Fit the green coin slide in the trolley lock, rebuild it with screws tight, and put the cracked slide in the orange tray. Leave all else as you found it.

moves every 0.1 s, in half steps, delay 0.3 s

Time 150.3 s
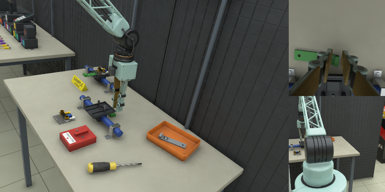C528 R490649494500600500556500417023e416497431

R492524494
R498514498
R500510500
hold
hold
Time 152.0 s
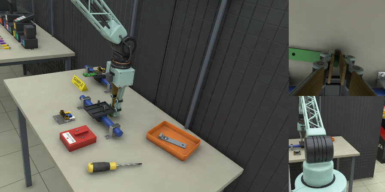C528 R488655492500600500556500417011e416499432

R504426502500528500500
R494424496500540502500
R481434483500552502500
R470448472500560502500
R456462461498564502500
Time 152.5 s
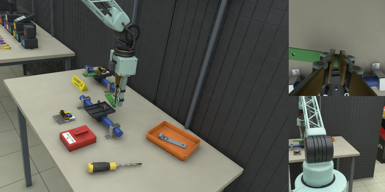C528 R490640494501600501544500410011e414493429

R448474457498564502500
R443484453498562502500
R443488451498562502500
R441492450498564504500
R441496450498564504500
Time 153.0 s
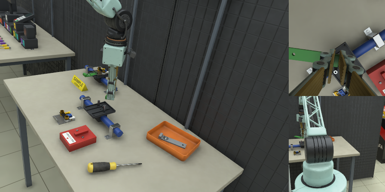C528 R480629485501600501489501401011e406478422

R439498448498560504500
R439500446498554504500
R439506446498542504500
R445512453498528502500
R454518463498516502500
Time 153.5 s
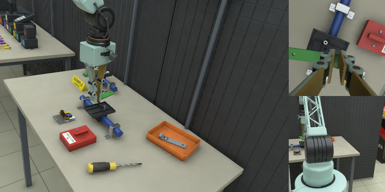C528 R465628471501600501438502422011e398465415

R469518474
R487516487
R496510496
R500506500500500502500
hold
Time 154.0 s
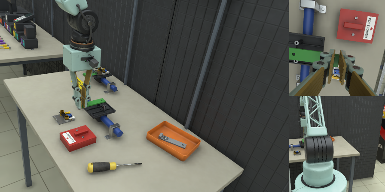C528 R453631461501600500424501435011e392458411

hold
hold
R500504500
R500510500
R500520500
R500526500
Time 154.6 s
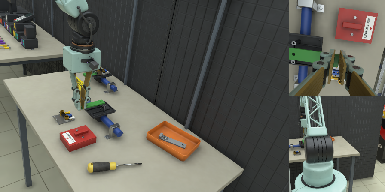C528 R453632461500600500424500435011e393459411

R500528500
R500526500
R500520500
R500514500
R500510500
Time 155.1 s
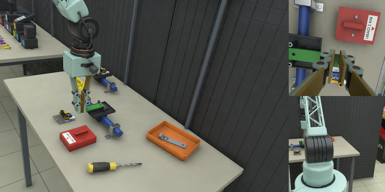C528 R453638461500600500424500435011e396462413

hold
R500504500
hold
hold
hold
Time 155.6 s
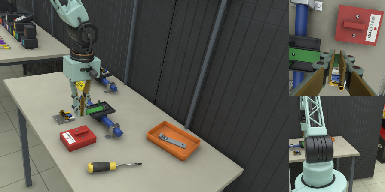C528 R453641461500600500424500435011e397464414

R500500500500500500510
R500500500500500500508
hold
hold
R500498500
R500494500
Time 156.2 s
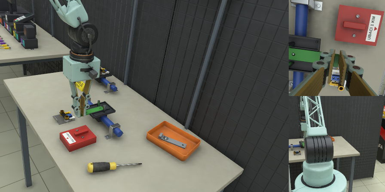C528 R453641461500600500424500435015e397464414

R498486502
R496474502
R486470503
R470472506
R449488511500500500497
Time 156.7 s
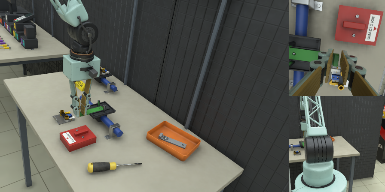C528 R453640461500600500424500435019e396463414

R433504514
R423524517
R419542517
R427552514498498502500
R441548511
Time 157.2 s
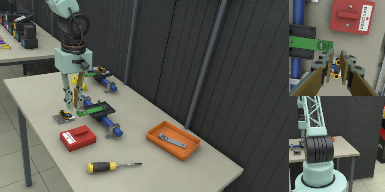C528 R443636463501600501424501435016e389458414

R459538510
R474526504
R488516503
R496506500502500502500
hold
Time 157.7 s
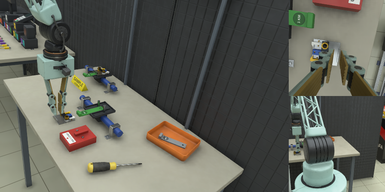C528 R426647467501600499425501434016e384461423

hold
hold
R500506502
R500512502
R502522502
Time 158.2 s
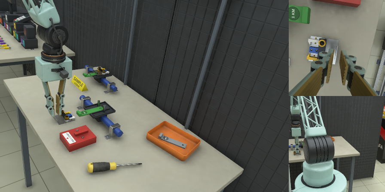C528 R425649467500600500425500434016e385461424

R502526500
R502528500
R500524500
R500516500
R500508500
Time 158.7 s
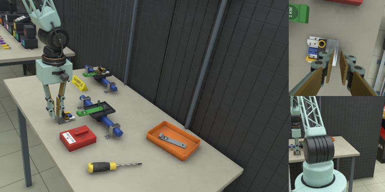C528 R425653467500600500425500434016e387464426

hold
hold
R500500500500502500484
hold
R500500500500500500500
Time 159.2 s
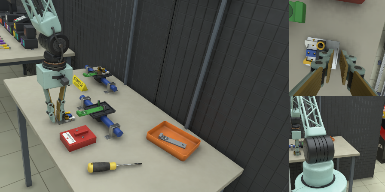C528 R425657467500600500425500434016e388467427

hold
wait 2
R498498500
R498494500
R500482500502500498500
R502470500
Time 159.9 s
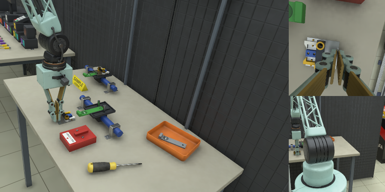C528 R425657467500600500425500434003e388467427

R508454500502500498500
R514444501
R528434504
R540432508
R553440511
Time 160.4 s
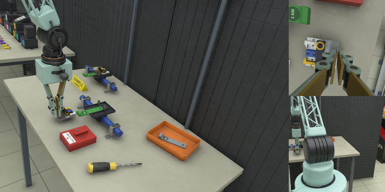C528 R426650467501600501425502434003e386463424

R563450512500500498500
R573460512
R577468515
R581476515
R581486515
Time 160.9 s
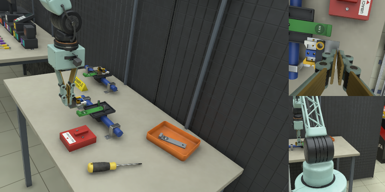C528 R438634470501600501425501434003e385457417

R575494514
R567504512
R550512509
R532514506
R514512503
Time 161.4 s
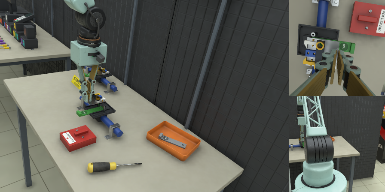C528 R458630473500600501425501434003e394462416

R504506500
R500502500
hold
hold
hold
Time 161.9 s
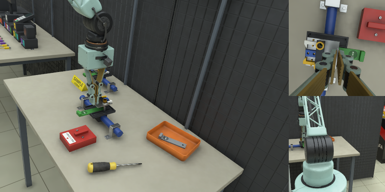C528 R465633475502600501425502434003e398467417

R500498500500502500500
hold
R500500498
R498502498500502500500
R498506500
R500510500
R500514500
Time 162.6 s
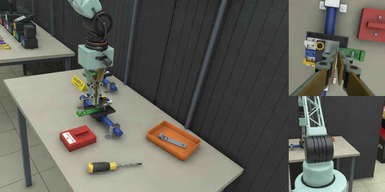C528 R465633474502600501424502435003e398467417

R500514500
R500514500
R500516498
R500516498
R498516500
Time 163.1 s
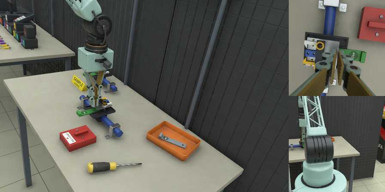C528 R464636474502600501424502435003e399468418

R498512500
R500510500
hold
hold
hold
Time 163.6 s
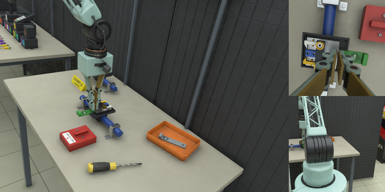C528 R464640474502600501424502435003e401470420

R498500500500500500510
hold
hold
hold
R502498500
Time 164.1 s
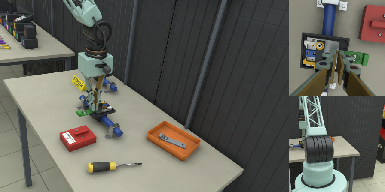C528 R464641474501600501424502436007e401471420

R500492500
R500484498
R498474494
R497466480498500502500
R494464462
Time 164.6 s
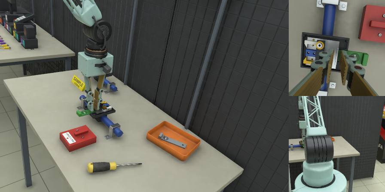C528 R464640474501600501424502436016e401471420

R491474441498500502540
R489486421500498502540
R485502409500498502540
R486518403498500502540
R485530413498500502536
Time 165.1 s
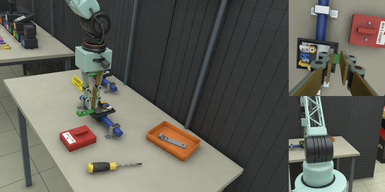C528 R463632465501600500424501435021e398464414

R490536431
R493532451
R496526472
R497516486
hold
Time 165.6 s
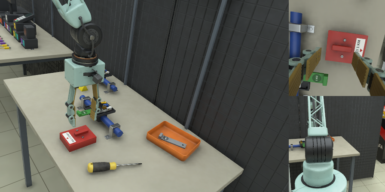C528 R460638443500600502424501435077e400459403

R500502500
hold
hold
R500506500
R500512500
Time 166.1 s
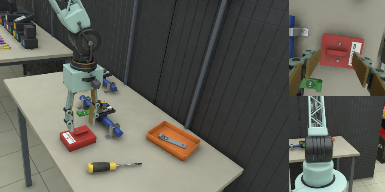C528 R459641441500600501424500435077e402460402

R502522502
R502528502
R502528502
R500524500
R498516500
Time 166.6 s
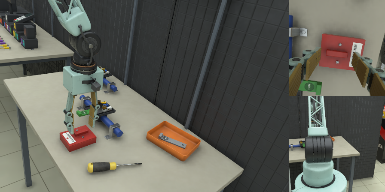C528 R459644441500600500424500435077e403462403

R500510500
hold
hold
R500500500500500500460
R500500500500500500460
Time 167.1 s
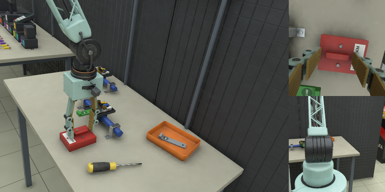C528 R460649441500600500424500435077e406465405

R500500500500500500460
R500500500500500500460
R500500500500500500490
R500500500500500500490
R500500500500500500490
hold
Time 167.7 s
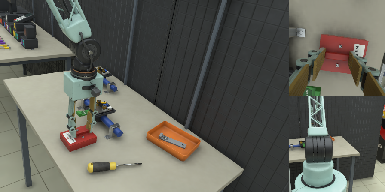C528 R460649441500600500424500435057e406465405

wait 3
R500496500
R500492500
R500480500
R502464504
R503442510
R507426522
R512420539
R519422555
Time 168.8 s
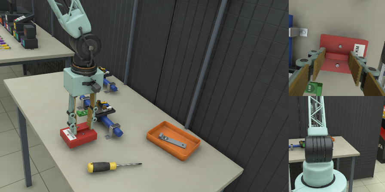C528 R460643441500600500424500435057e404463404

R526434574
R529448584
R532468594
R534480598
R532496596
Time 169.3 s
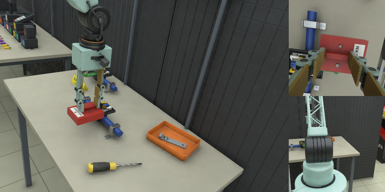C528 R464624455500600499424499435057e396457404

R527510584
R522518563
R515520543
R507518520
R502512506
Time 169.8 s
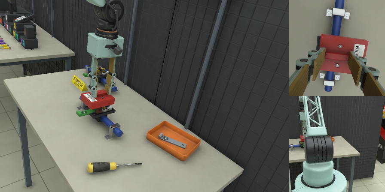C528 R472621478499600498424498435057e399467416

R500504500
hold
hold
hold
R500504500
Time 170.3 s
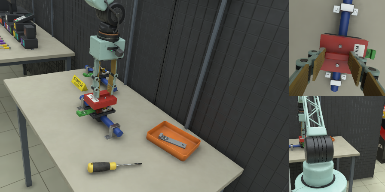C528 R473624482500600500424500435057e401470419

R500510500
R498518500
R498522500
R500524500
R500524500
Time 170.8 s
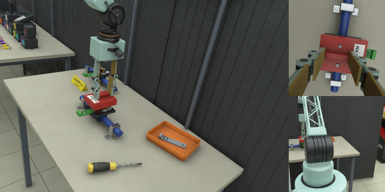C528 R473626482500600500424500435057e401471420

R500520500
R500516500
R500510500
R500506500
hold
